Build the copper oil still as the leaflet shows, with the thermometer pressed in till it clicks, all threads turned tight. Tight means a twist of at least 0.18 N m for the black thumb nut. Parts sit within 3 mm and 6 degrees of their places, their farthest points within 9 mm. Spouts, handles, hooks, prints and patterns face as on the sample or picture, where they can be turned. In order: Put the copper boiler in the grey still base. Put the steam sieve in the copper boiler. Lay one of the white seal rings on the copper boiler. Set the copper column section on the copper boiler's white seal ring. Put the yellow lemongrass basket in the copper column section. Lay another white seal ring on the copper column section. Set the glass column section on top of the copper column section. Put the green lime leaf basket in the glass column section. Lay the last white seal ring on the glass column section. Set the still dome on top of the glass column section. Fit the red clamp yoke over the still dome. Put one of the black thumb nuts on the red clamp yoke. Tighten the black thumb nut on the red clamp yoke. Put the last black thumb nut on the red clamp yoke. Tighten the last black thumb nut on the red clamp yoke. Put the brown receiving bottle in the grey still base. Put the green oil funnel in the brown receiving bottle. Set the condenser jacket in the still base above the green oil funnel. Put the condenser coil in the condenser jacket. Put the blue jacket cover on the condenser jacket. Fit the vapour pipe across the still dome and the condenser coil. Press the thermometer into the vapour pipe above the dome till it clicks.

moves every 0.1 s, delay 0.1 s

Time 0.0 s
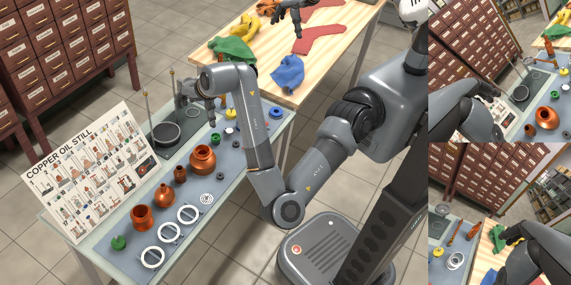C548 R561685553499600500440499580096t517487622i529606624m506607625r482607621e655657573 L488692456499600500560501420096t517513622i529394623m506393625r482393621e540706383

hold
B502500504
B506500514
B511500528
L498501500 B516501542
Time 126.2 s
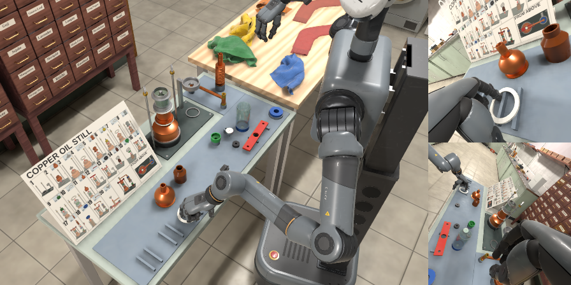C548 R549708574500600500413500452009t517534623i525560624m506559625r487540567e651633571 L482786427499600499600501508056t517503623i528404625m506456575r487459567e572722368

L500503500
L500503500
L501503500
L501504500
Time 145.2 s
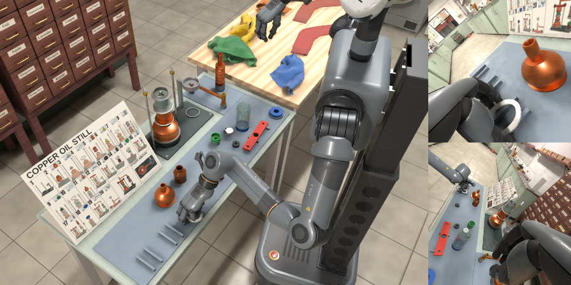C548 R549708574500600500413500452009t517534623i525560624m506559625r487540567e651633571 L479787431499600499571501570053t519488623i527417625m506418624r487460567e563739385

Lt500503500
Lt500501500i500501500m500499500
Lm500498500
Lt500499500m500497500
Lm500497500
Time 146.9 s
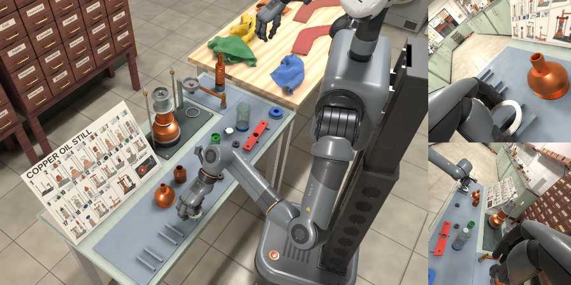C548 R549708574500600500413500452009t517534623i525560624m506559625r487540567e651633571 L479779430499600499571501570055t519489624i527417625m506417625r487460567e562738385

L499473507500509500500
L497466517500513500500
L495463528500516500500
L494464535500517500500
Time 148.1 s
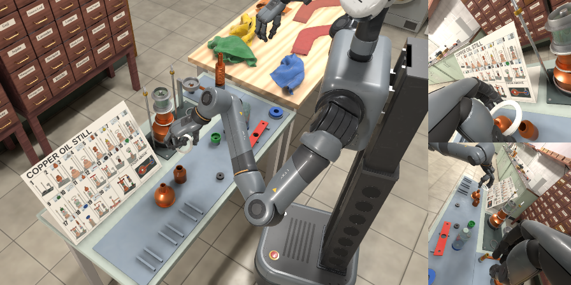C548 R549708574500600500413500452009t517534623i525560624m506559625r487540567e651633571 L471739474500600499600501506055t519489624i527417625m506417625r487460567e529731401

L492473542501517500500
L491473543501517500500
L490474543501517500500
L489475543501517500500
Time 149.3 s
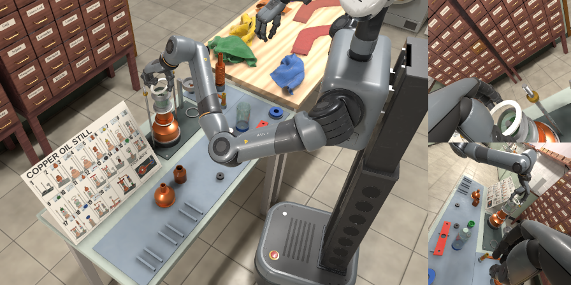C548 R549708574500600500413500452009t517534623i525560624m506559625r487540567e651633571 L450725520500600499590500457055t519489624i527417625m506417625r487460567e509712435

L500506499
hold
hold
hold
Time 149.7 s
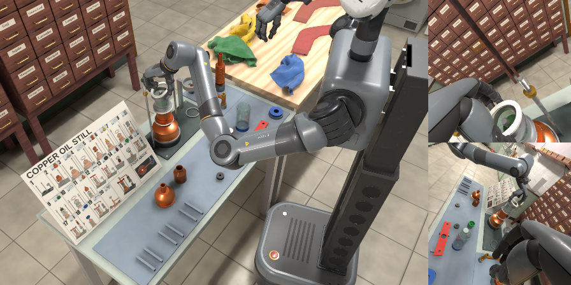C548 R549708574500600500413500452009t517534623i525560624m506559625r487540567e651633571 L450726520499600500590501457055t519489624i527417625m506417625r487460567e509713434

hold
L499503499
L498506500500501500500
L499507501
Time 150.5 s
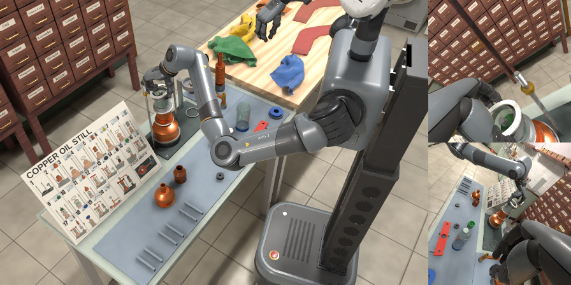C548 R549708574500600500413500452009t517534623i525560624m506559625r487540567e651633571 L449729520499600500590501457055t519489624i527417625m506417625r487460567e510714434

Lt500499500
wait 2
Lt498506500i501493500m500494500
Lt497514500i501486500m500489500
Lt497516499i502484499m500489500
Li501493500
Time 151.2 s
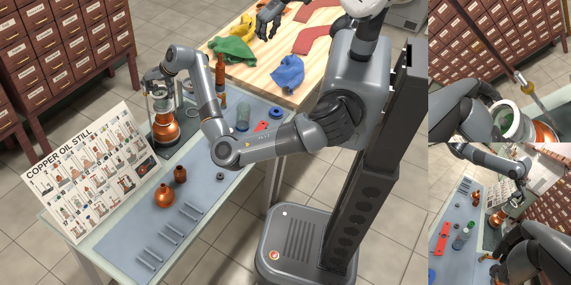C548 R549708574500600500413500452009t517534623i525560624m506559625r487540567e651633571 L449729520499600500590500457077t516500624i528405625m506408625r487460567e510714434

Lt500502500i500500499
Lt501498500i500503500
hold
Lt501498500
L500496500
L500491500
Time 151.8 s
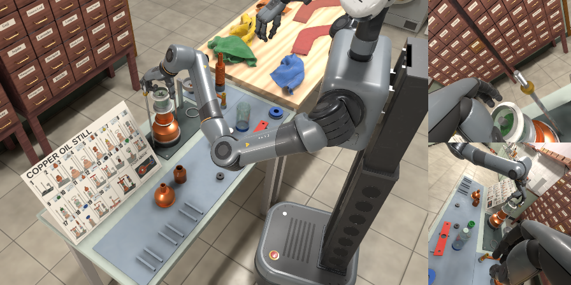C548 R549708574500600500413500452009t517534623i525560624m506559625r487540567e651633571 L449729520499600500590500457080t517502623i528405625m506405625r487460567e510714434

L500488500
L500488500
L500491500
hold
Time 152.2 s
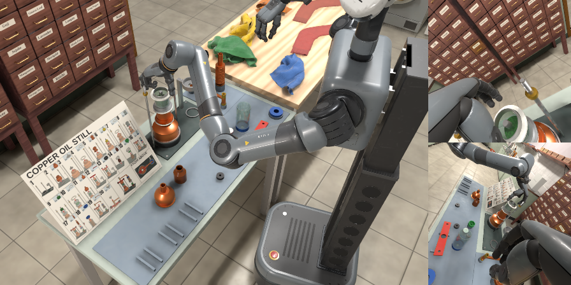C548 R549708574500600500413500452009t517534623i525560624m506559625r487540567e651633571 L449724520499600500590501457080t517502623i528405625m506405625r487460567e509712435

L500499500
hold
hold
L501487499t500494500i499506500m500505500
L502474497t500488500i499512500m500511500
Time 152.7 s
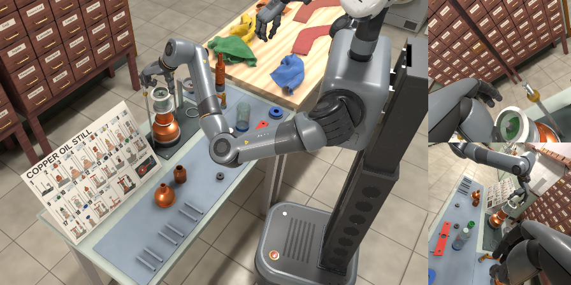C548 R549708574500600500413500452009t517534623i525560624m506559625r487540567e651633571 L449723520499600500590500457080t517502623i528405625m506406625r487460567e508711435

L508467487500501500500t500487500i499513500m500512500
L515467476t500488500i499512500m500512500
L519472466500502500500t500497500i500502500m500501500r500500499
L520480460500503500500t500493500i500503500m500503499r500500497
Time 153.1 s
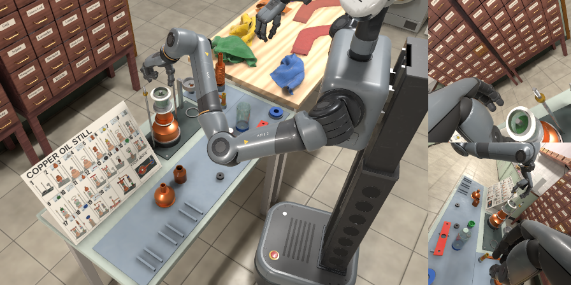C548 R549708574500600500413500452009t517534623i525560624m506559625r487540567e651633571 L454709513499600500590501455051t517488624i527420625m506419625r487460567e507709429

L517492455t500498500i500502500m500503500r500500499
L513502453499502499500t500499500i500502500m500503500
L509510452499503499500t500495500i500505500m500505500r500500499
L505516453t500499500i500501500m500501500r500500501e519514458
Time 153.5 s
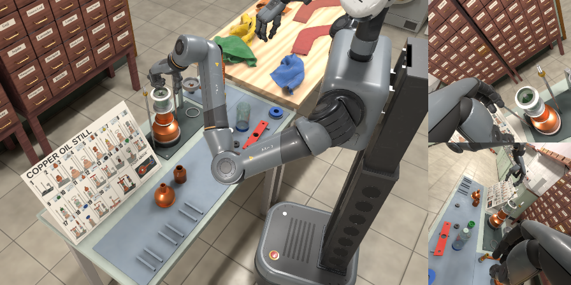C548 R549708574500600500413500451009t517534623i525560624m506559625r487540567e651633571 L461707494498600500588501452047t517485624i526422625m506421625r487460566e512716414

L501520454500502499500t500494500i500503500m500503500r500500499
L498523455500503499500t500502500i500498500m500499500r500500502
L495526457t500502500r500500501
L492527459499502500500
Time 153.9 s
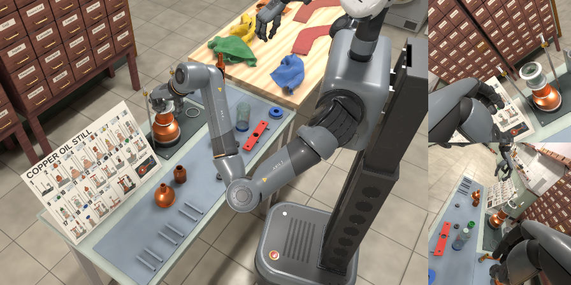C548 R549708574500600500413500451009t517534623i525560624m506559625r487540567e651633571 L462715476499600500586501449041t517481624i526424625m506424625r487460565e520720400

L490528461499502500500
L490530462500502500500
L490534465500502500500
L491537468500503500500
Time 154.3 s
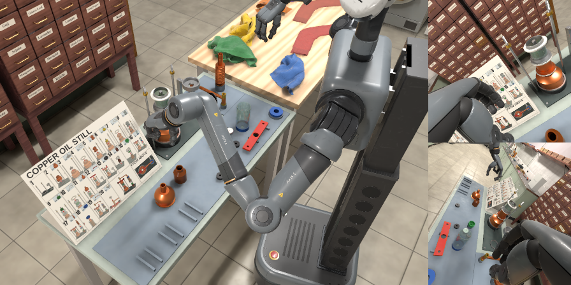C548 R549708574500600500413500452009t517534623i525560624m506559625r487540567e651633571 L457729456499600500584501446045t517484624i526422625m506422625r487460566e535725387

L492541475
L494544483499502500500
L497546491
L499545497500501501500
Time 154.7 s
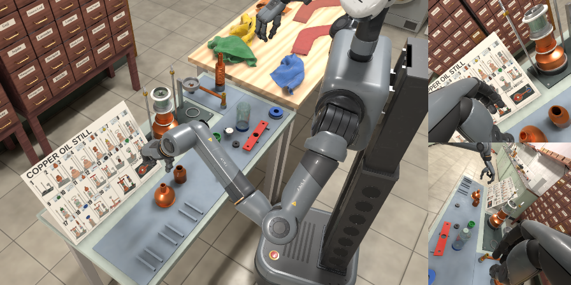C548 R549708574500600500413500452009t517534623i525560624m506559625r487540567e651633571 L454748446499600499582500443045t517484624i526422625m506422625r487460566e544729384

L500536500
L501525500
L501513500
L500505501
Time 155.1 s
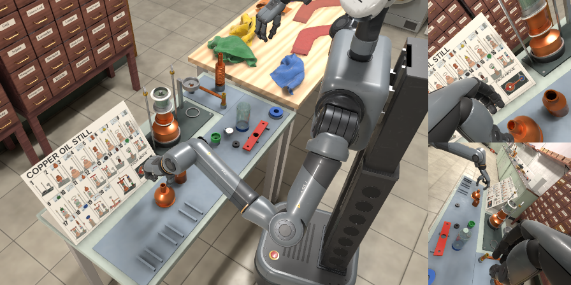C548 R549708574500600500413500452009t517534623i525560624m506559625r487540567e651633571 L454761446499600499581501442045t517484624i526422625m506422625r487460566e548732384

hold
hold
hold
L500509500t500497500i500503500m500503500
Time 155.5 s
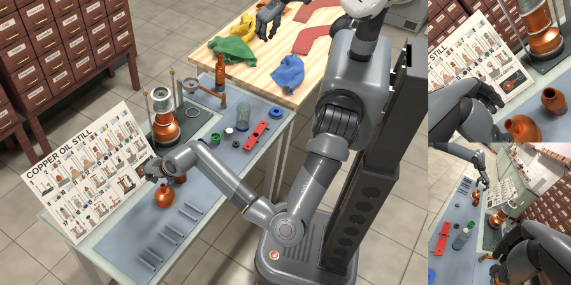C548 R549708574500600500413500452009t517534623i525560624m506559625r487540567e651633571 L454763446498600499582501442045t517484624i526422625m506422625r487460566e548732385

L500519500500501499500t500495500i500505500m500505500
L500521500t500495500m500505500
L500518500500500500500t500495500i500505500m500505500
L501511500t500496500i500505500m500505500
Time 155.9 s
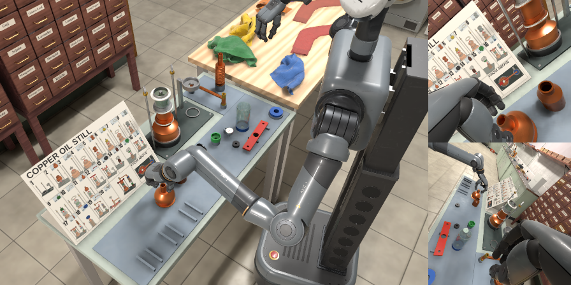C548 R549708574500600500413500452009t517534623i525560624m506559625r487540567e651633571 L454771446499600499581500441035t517479624i526427625m506428625r487460566e549734386

Lt500496500i500505500m500505500
Lt500496500i500505500m500505500
Lt500496500i500505500m500505500
Lt500496500i500505500m500505500
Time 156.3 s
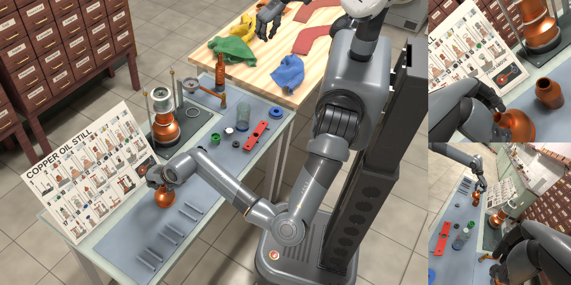C548 R549708574500600500413500452009t517534623i525560624m506559625r487540567e651633571 L454772446499600499581500442025t517475624i525433625m506434625r487460566e550734386

Lt500496500i500505500m500505500
Lt500495500i500505500m500505500
Lt500495500i500505500m500505500
Lt500500499i500501500m500505500
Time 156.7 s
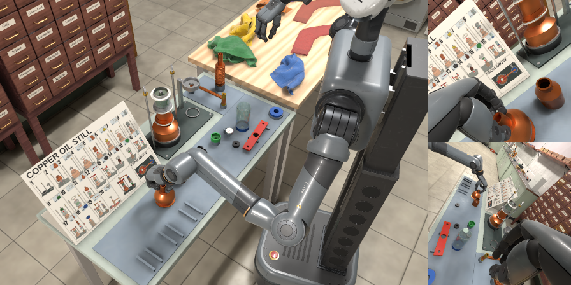C548 R549708574500600500413500452009t517534623i525560624m506559625r487540567e651633571 L454772446499600499581500442016t517471624i525438625m506439625r487460566e550734386

Lm500505500
Lt500493499i500504499m500502499
Lt501485497i499508498m500503498r500500498
Lt501487497i499506498m500502498r500500497
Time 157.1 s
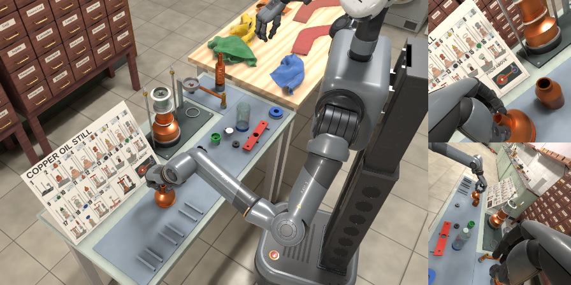C548 R549708574500600500413500452009t517534623i525560624m506559625r487540567e651633571 L454772446499600499581500442014t517471624i525439625m506442625r487460566e550734386

Lt502487497i499507498m500503498
L499500500t502486496i499508497m500505497r500500497
Lt502486496i499509497m500506497r500500497
Lt502485495
Lr500500497
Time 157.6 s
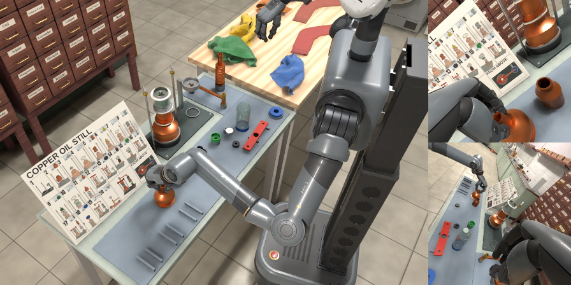C548 R549708574500600500413500452009t517534623i525560624m506559625r487540567e651633571 L454772446499600499581500442012t516469624i525439625m506442624r487460562e550734386

Lt502484495
L500497500i499509497r500499497
L501486501i499510497
L503472502t502483495m500506497r500499498
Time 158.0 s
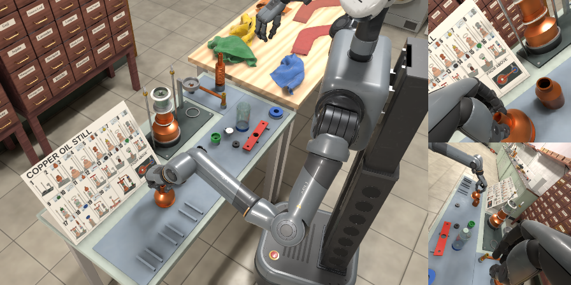C548 R549708574500600500413500452009t517534623i525560624m506559625r487540567e651633571 L454770446499600499581500442012t517469623i525439625m506442624r487459558e549734386

L510461509t503481494i499511496m500507497r500499498
L518455516i499512496
L521455523r500499499
L521457527
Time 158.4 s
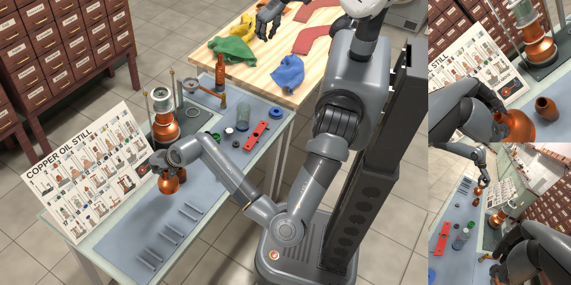C548 R549708574500600500413500452009t517534623i525560624m506559625r487540567e651633571 L461752453499600499581501442012t517469623i525439625m506442624r486458556e547732385

L516460531
L511460534
L508461536
L505462537
